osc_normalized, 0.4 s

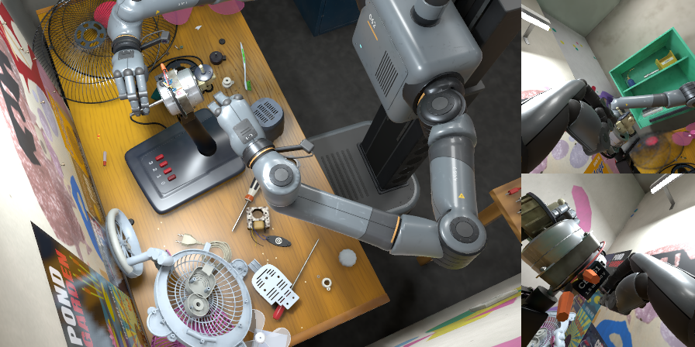R 702 -9 391, 11 85 -51, 10 50 86, 1, tips 16 38 124, 24 54 124, 6 56 124, -14 43 56. L 535 70 455, 13 -76 -63, -28 58 -76, 0, tips 24 -44 81, 23 -47 124, 6 -44 75, -13 -40 67. Base. Camera 675 587 1384, -16 -35 -93, -94 33 4

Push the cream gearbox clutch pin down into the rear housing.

[-0.001, -0.001, 0.004, 0.000, 0.000, 0.000, 1.00, 0.000, 0.000, 0.000, 0.000, 0.000, 0.000, 0.000, 0.000, 0.000, 0.000, 0.000, 0.000, 0.155, -0.396, 0.428, 0.606, -0.004, -0.070, 1.00, 0.000, 0.000, 0.000, 0.000, 0.000, 0.000, 0.000, 0.000, 0.000, 0.000, 0.000, 0.000, 0.000, 0.000, 0.000]
